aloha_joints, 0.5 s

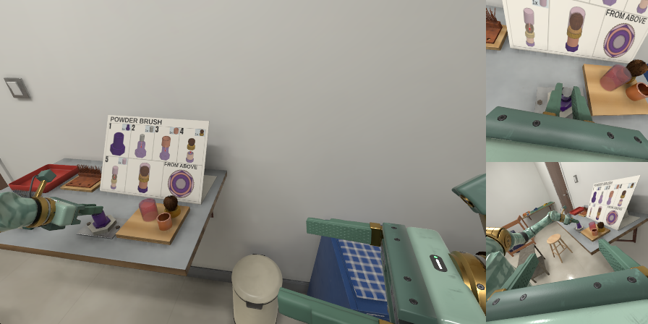R joints 55 32 -33 144 -122 69 -4, 342 13 1141, 12 97 -21, 98 -15 -14, 110. L joints -19 60 38 98 -117 54 -30, 479 601 928, 80 -1 -60, -1 -100 0, 18. Torso joints 279. Base. Camera 177 30 1341, 83 29 -48, 33 -94 0
[-0.323, 1.046, 0.662, 1.703, -2.042, 0.945, -0.526, 0.17, 0.958, 0.552, -0.578, 2.509, -2.126, 1.199, -0.069, 1.00, 0.279, 0.000, 0.000, 0.000]

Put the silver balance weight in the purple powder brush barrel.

[-0.323, 1.048, 0.662, 1.703, -2.042, 0.947, -0.526, 0.49, 0.958, 0.552, -0.578, 2.509, -2.126, 1.199, -0.069, 1.00, 0.279, 0.000, 0.000, 0.000]
